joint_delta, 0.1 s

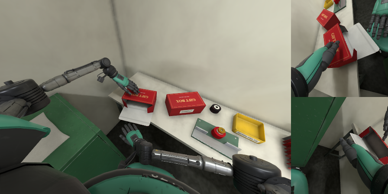R joints 41 15 -98 102 -2 -54 58, 259 156 738, 7 8 -99, 64 76 11, 29, tips 55 104 74, 27 143 97, 4 153 102, -18 145 98, -40 122 85. L joints 62 55 -66 74 100 -70 -71, 516 302 873, -1 15 -99, -16 98 15, 29, tips 56 -104 74, 27 -143 96, 4 -153 103, -17 -144 97, -40 -123 85. Torso joints 302. Base. Head 15 45. Camera 105 21 1355, 63 19 -75, 26 -96 -2

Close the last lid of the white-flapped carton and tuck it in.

R493488504433497554499501t500500500i500500501m500500500r500500500l499500500 L508489484494471491518485i500500500m500516514r500500501l500500500 B500500500
